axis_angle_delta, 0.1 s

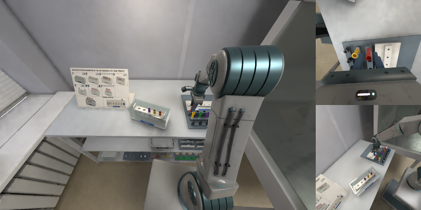R 509 13 107, 0 0 -100, 99 17 0, 31. Base. Camera 1 164 641, 67 12 -74, 17 -98 0

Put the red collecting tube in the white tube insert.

position: 0.0 0.0 0.1; rotation: -0.03 0.07 1.00 0.5; gripper: 0.0
base: 0.0 0.0 0.0
